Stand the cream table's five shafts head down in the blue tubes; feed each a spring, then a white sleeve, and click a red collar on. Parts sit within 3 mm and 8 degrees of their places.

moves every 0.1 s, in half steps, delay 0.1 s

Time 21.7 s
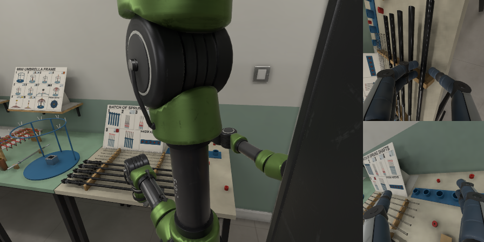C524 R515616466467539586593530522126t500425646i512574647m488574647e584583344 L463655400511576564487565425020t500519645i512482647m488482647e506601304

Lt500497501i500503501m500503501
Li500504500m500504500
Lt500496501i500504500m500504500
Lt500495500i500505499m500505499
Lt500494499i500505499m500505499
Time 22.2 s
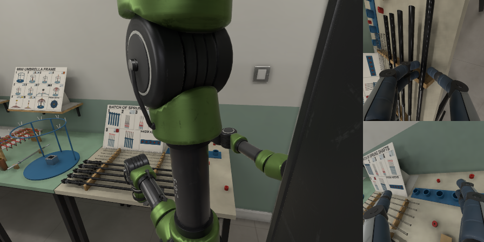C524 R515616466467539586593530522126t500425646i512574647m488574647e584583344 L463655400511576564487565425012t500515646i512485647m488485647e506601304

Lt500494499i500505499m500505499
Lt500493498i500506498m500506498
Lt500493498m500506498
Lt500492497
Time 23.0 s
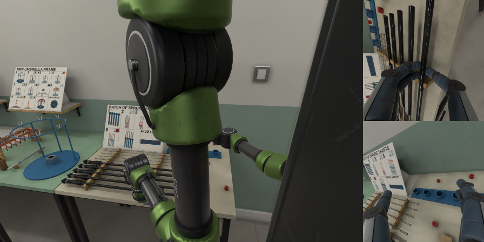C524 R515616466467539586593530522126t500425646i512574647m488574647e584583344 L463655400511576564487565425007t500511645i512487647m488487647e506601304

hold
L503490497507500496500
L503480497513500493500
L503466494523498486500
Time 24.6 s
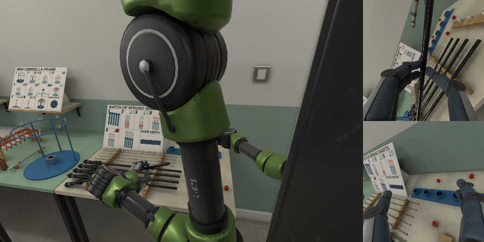C524 R515616466467539586593530522126t500425646i512574647m488574647e584583344 L458619399522515596534592478007t500511645i512487647m488487647e515601307

L466400502532484466500
L459396504529484466500
L455394505526484464500
L449394505523484464500
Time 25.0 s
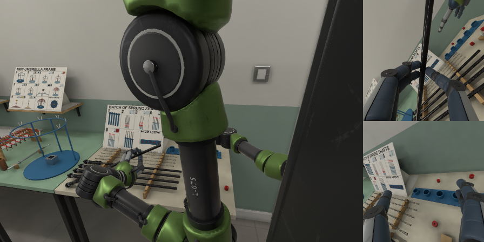C524 R515616466467539586593530522126t500425646i512574647m488574647e584583344 L452602401514496599552585496007t500511645i512487647m488487647e512601309

L442394506520484464500
L438396508515486463500
L431396509510488465500
L426400510503492466500
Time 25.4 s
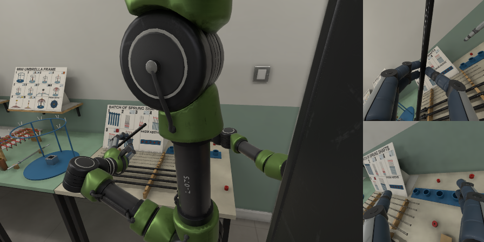C524 R515616466467539586593530522126t500425646i512574647m488574647e584583344 L441584402503485599569572509007t500511645i512487647m488487647e504602313

L421404510499496467500
L415410510498498466500
L411414511496500467500
L406418513496500467500
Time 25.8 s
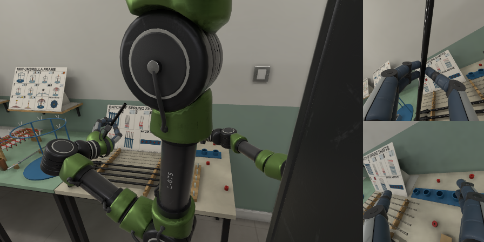C524 R515616466467539586593530522126t500425646i512574647m488574647e584583344 L427570405498487599581558509007t500511645i512487647m488487647e488602320

L404422513496500467500
L399428514496500467500
L397434514495500466500
L392440515495500466500
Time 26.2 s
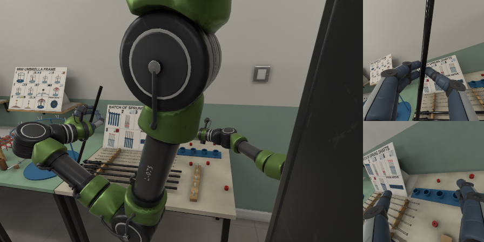C524 R515616466467539586593530522126t500425646i512574647m488574647e584584344 L410558407497490599591542507007t500511645i512487647m488487647e468597326

L391446514496500467500
L405456511496500473500
L425466509496498479500
L455480505497498486500
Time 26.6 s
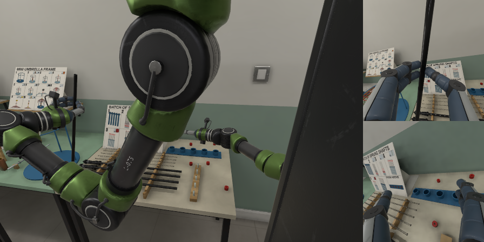C524 R515616466467540586593530522126t500425646i512574647m488574647e584584344 L394551410496493600596527506007t500511645i512487647m488487647e453589330

L479488501
hold
hold
hold
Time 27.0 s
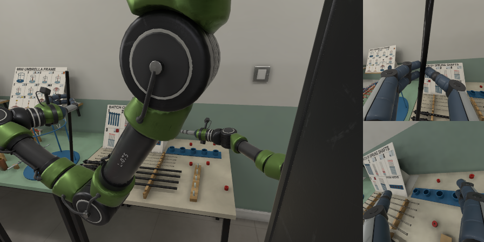C524 R515616466467539586593530522126t500425646i512574647m488574647e584584344 L391550411495494600597523506007t500511645i512487647m488487647e450588331

L500494494
L499490493501500499500
L494482494500500497500
L493476498501498496500
L489466503500498494500
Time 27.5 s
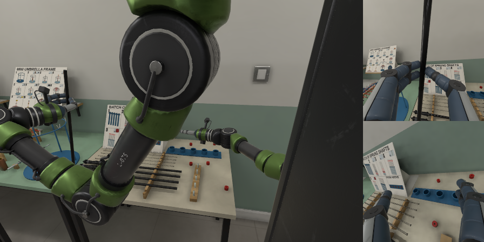C524 R515616466467539586593530522126t500425646i512574647m488574647e584584344 L390548410495494600597522507007t500511645i512486647m488487647e449587331

L487458507499498493500
L489448511499498490500
L491442517499498487500
L501440524499498487500
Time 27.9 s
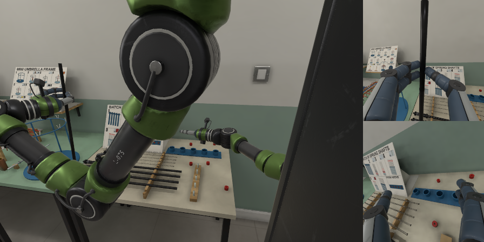C524 R515616466467539586593530522126t500425646i512574647m488574647e584584344 L388542412493495600598518508007t500510645i512486647m488487647e445584333

L514440531499498487500
L531446540500498489500
L547452546499498490500
L566464553499498490500
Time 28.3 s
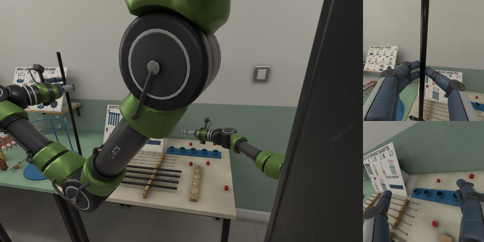C524 R515616466467539586593530522126t500425646i512574647m488574647e584584344 L390532418492497600599511508007t500510645i512486647m488487647e444582336

L580472559
L595482564500498494500
L605488568500500494500
L615496570500500494500
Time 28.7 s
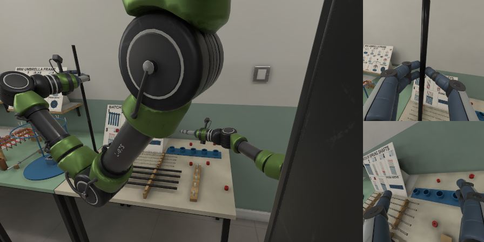C524 R515616466467539586593530522126t500425646i512574647m488574647e584584344 L403529428490498600599507510007t500510645i512486647m488487647e450585341

L621498572500500494500
L622502574
L623502575501502496500
L619504577
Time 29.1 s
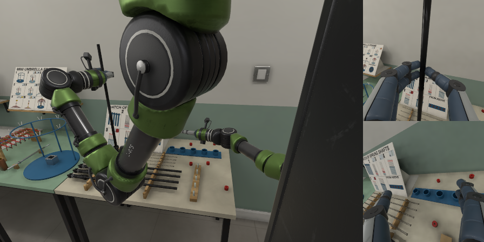C524 R515616466467539586593530522126t500425646i512574647m488574647e584584344 L422529441490499600599504510007t500510645i512486647m488487647e461589346

L618506578500502497500
L615506578500502497500
L611506579500502497500
L606508581500504497500
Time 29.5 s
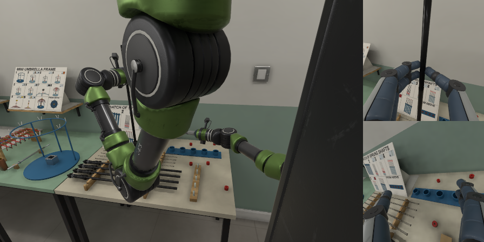C524 R515616466467539586593530522126t500425646i512574647m488574647e584584344 L441530454491499600600502509007t500510645i512486647m488487647e470591351

L602508582
L595510583500506497500
L591510585
L585512585500506500500
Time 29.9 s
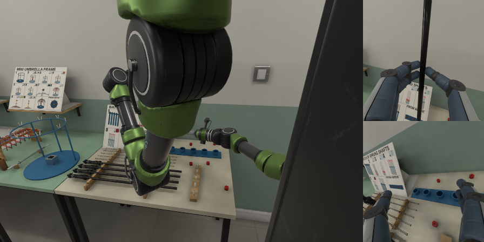C524 R515616466467539586593530522126t500425646i512574647m488574647e584584344 L458532468493499600600500507007t500510645i512486647m488487647e476590357

L579512582500506500500
L572510577500506500500
L565510570500506500500
L554508562
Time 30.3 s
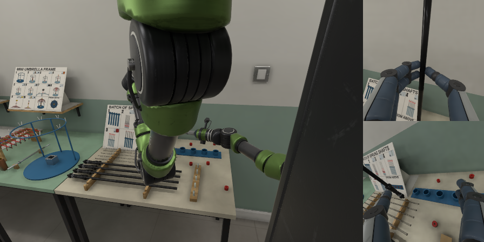C524 R515616466467539586593530522126t500425646i512574647m488574647e584584344 L470534482496499600600500504007t500510645i512486647m488487647e480587363

L545508552500504500500
L535506539
L526502527
L520502517500502500500
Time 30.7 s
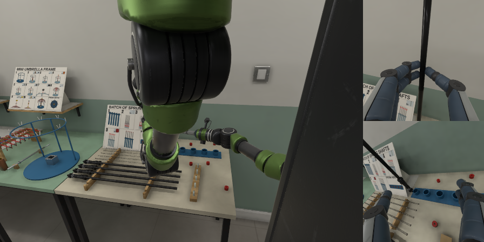C524 R515616466467539586593530522126t500425646i512574647m488574647e584584344 L477536491498499600600500502007t500510645i512486647m488487647e482585367

L513500510
L507498504
hold
hold
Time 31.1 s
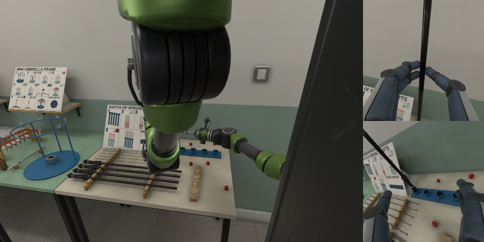C524 R515616466467539586593530522126t500425646i512574647m488574647e584584344 L479537493499500600600500501007t500510645i512486647m488487647e483585368

hold
hold
hold
hold
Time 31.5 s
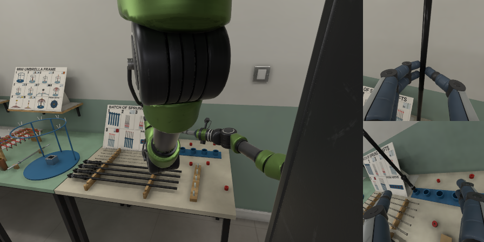C524 R515616466467539586593530522126t500425646i512574647m488574647e584584344 L479537493499500600600500501007t500510645i512486647m488487647e483585368

hold
hold
hold
hold
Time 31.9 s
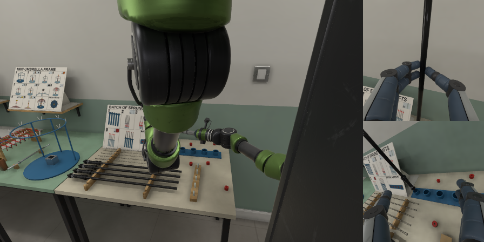C524 R515616466467539586593530522126t500425646i512574647m488574647e584584344 L479537493499500600600500501007t500510645i512486647m488487647e483585368

hold
L504496496
hold
hold
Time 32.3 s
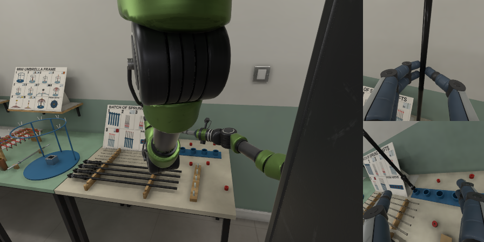C524 R515616466467539586593530522126t500425646i512574647m488574647e584584344 L479536493499500600600500501007t500510645i512486647m488487647e483585368

L501496496
hold
hold
L501496496
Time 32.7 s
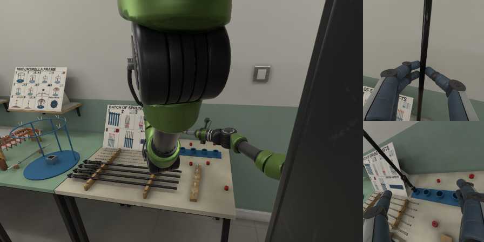C524 R515616466467539586593530522126t500425646i512574647m488574647e584584344 L479536493499500600600500501007t500510645i512486647m488487647e483585368

L502496493
L503496492
L502500493
L501504496
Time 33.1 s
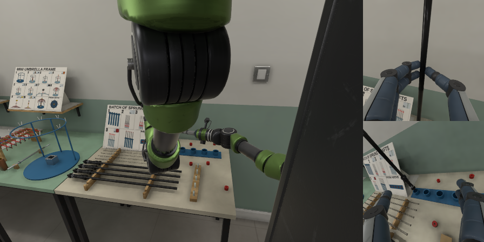C524 R515616466467539586593530522126t500425646i512574647m488574647e584584344 L479536493499500600600500501007t500510645i512486647m488487647e483585368

L500508497
L500512497
L500512497
L501512496
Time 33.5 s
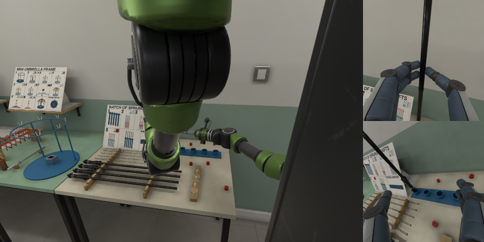C524 R515616466467539586593530522126t500425646i512574647m488574647e584584344 L479538493499500600600500501007t500510645i512486647m488487647e483586367

L503512497
L503512497
L503512497
L503512497
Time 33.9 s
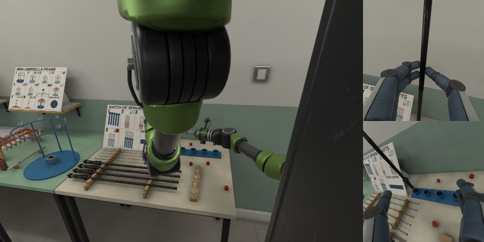C524 R515616466467539586593530522126t500425646i512574647m488574647e584584344 L479541493499500600600500501007t500510645i512486647m488487647e483586366

L503510497
L501508496
L500506497
L501496499
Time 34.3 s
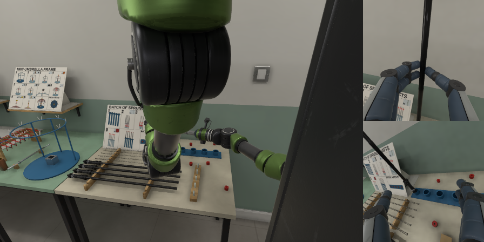C524 R515616466467539586593530522126t500425646i512574647m488574647e584584344 L479542492499499600600500501007t500510645i512486647m488487647e483587365

L501496499500500500500
hold
hold
hold
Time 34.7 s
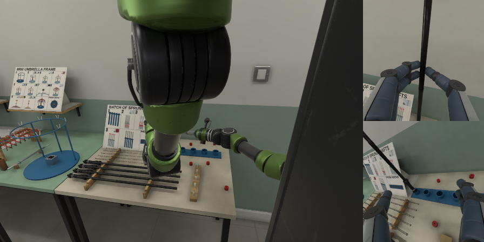C524 R515616466467539586593530522126t500425646i512574647m488574647e584584344 L479542493499499600600500501007t500510645i512486647m488487647e483587366

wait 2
L501496499
L501494499
L501490496
L501488496
L501486496
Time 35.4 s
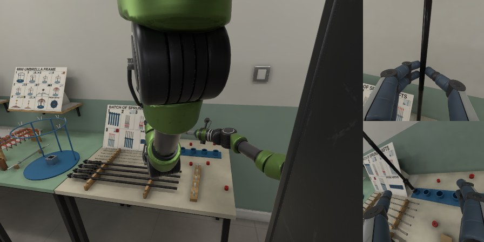C524 R515616466467539586593530522126t500425646i512574647m488574647e584584344 L479541493499499600600500501007t500510645i512486647m488487647e483586366

L503486497
L503486497
L503486497
L501488496
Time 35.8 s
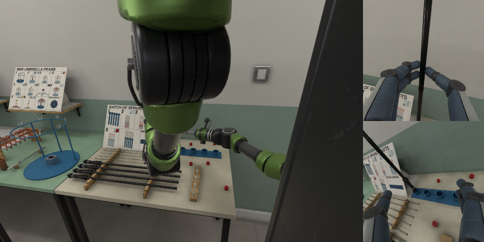C524 R515616466467539586593530522126t500425646i512574647m488574647e584584344 L479539493499499600600500501007t500510645i512486647m488487647e483586367

L501490496
L501492496
hold
hold
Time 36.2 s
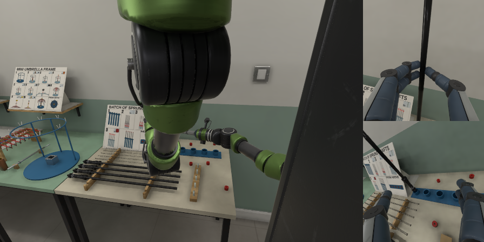C524 R515616466467539586593530522126t500425646i512574647m488574647e584584344 L479538493499499600600500501007t500510645i512486647m488487647e483586367

hold
hold
L501498499
L501500499
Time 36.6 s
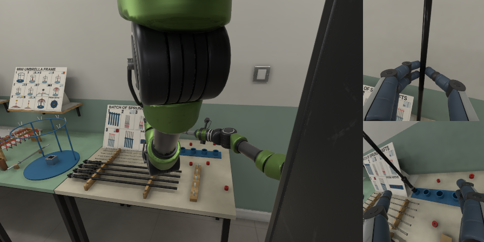C524 R515616466467539586593530522126t500425646i512574647m488574647e584584344 L479538493499499600600500501007t500510645i512486647m488487647e483586367

L500502500
L501504501
L501506501
L503508500
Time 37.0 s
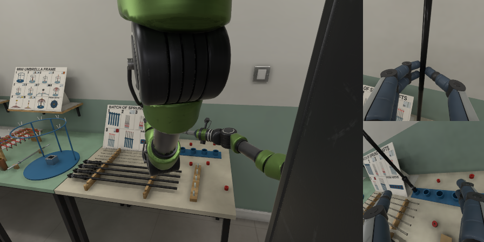C524 R515616466467539586593530522126t500425646i512574647m488574647e584584344 L479539493499499600600500501007t500510645i512486647m488487647e483586367

L501510499
L501510499
L501510499
L503510497
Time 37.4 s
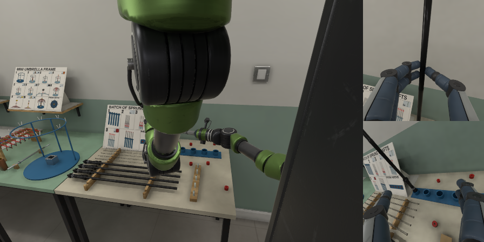C524 R515616466467539586593530522126t500425646i512574647m488574647e584584344 L479541494499499600600500501007t500510645i512486647m488487647e483586367

L503510497
L503508497
L501504496
L501502496
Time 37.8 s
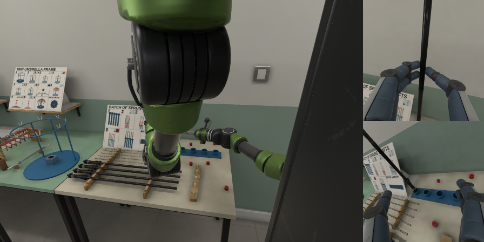C524 R515616466467539586593530522126t500425646i512574647m488574647e584584344 L479543494499499600600500501007t500510645i512486647m488487647e483587366

hold
hold
hold
L503512497
L506528497
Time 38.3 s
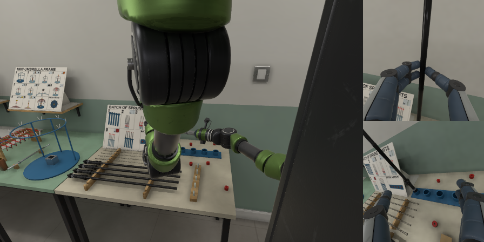C524 R515616466467539586593530522126t500425646i512574647m488574647e584584344 L479544493499499600600500501007t500510645i512486647m488487647e484587365

L509554497
L510574496
L510586496
L510588496499500499500
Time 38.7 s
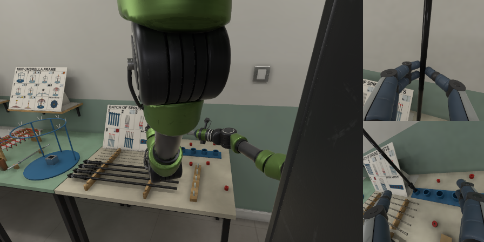C524 R515616466467539586593530522126t500425646i512574647m488574647e584584344 L480555493499499600600500501007t500510645i512486647m488487647e485590361

L506586497
L506586497
L503598497
L503614497
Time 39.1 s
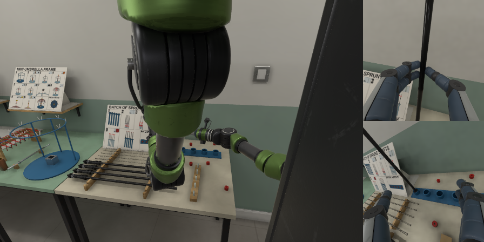C524 R515616466467539586593530522126t500425646i512574647m488574647e584584344 L481570493499500600600500501007t500510645i512486647m488487647e487592357

L500628497
L500632497
L500638497
L501638496
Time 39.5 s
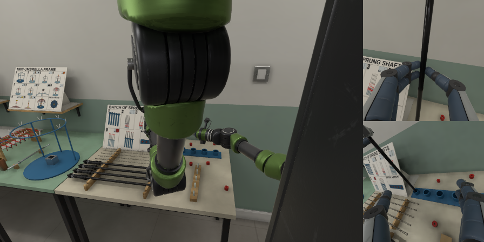C524 R515616466467539586593530522126t500425646i512574647m488574647e584584344 L481591494499500600600499501007t500510645i512486647m488487647e487594354

L501636496
L501630496499500501500
L501616499
L500598497
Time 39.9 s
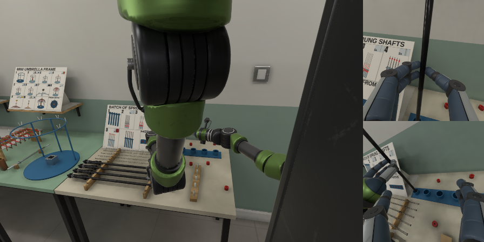C524 R515616466467539586593530522126t500425646i512574647m488574647e584584344 L481614493499500600600500501007t500510645i512486647m488487647e487592357

L500570497
L501544496
L503520497
hold
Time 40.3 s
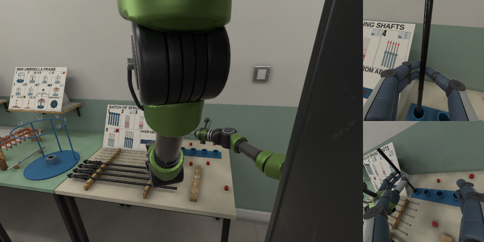C524 R515616466467539586593530522126t500425646i512574647m488574647e584584344 L481623493499500600600500501007t500510645i512486647m488487647e486590360

hold
hold
hold
R513498496 L502498490t500498500i500503499m500503499
R527498496 L502498482t500499500i500501500m500501500
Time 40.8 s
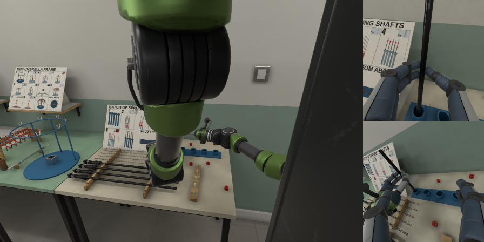C524 R515616466467539586593530522126t500425646i512574647m488574647e584584344 L481624493499500600600500501007t500511645i512486647m488487647e486590360

R551498495 L502498465t500501500i500498500m500498500
R569498494 L501498446500500503500t500502499i500497500m500497500
R582500493 L497506425503504517500t500504499i500496499m500496499
R582500490 L490512409504508535500t500506500i500496500
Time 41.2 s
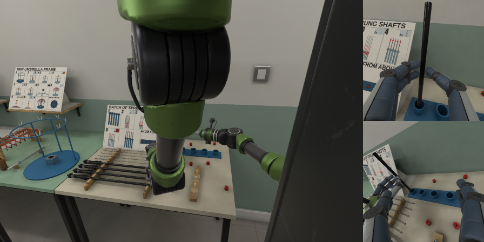C524 R525616466467540586593530522126t500425646i512574647m488574647e589587341 L481624486500500600600503500012t500513645i512484647m488484647e487595352

R569498491 L484522398505514551500t500506501i500498500
R554498492 L480526394502516562500m500499500
R531496495 L479532389499518568500
L478532388498518569500t500501500
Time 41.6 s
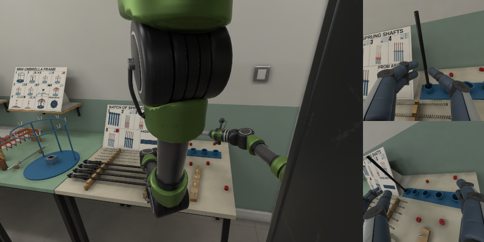C524 R535616465467539586593530522126t500425646i512574647m488574647e593589338 L478628469508500600594534492019t500519646i512482647m488482646e489599338

R506498497 L476532387493518571500
L476532387491518571500
L475532385486518569500
L473532384482518568500
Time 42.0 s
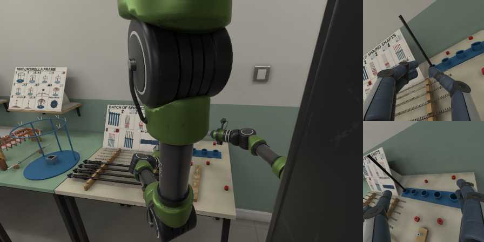C524 R535616464467539586593530522126t500425646i512574647m488574647e593590338 L474634451517509598572567481020t500519646i512482647m488482646e493602325

L473530381476518568500
L473530381474518568500
L472528377469516566500
L472528374467516563500
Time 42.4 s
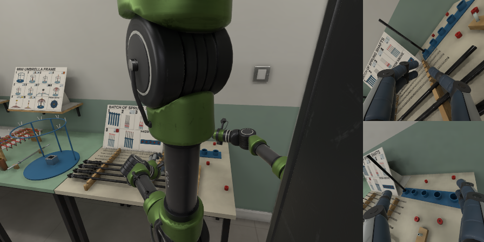C524 R535616465467539586593530522126t500425646i512574647m488574647e593590338 L469640431520530593540585465020t500519646i512482647m488482646e500602314

L472526374461516560500
L475528379457518556500
L480532399455520552500
L487538426456524546500
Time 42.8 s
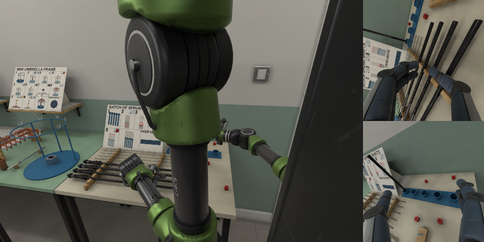C524 R535616464467539586593530522126t500425646i512574647m488574647e593590338 L465646411515556582507582443020t500519646i512482647m488482646e506602306

L495542463464520535500
L501542496477514522500
L504534513487508513500
L505524517
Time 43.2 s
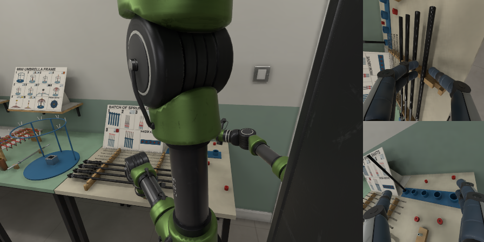C524 R535616465467539586593530522126t500425646i512574647m488574647e593589338 L464653407512570571489572431020t500519646i512482647m488482646e504602306

L504514510
L503506506500500500500
hold
R503498497
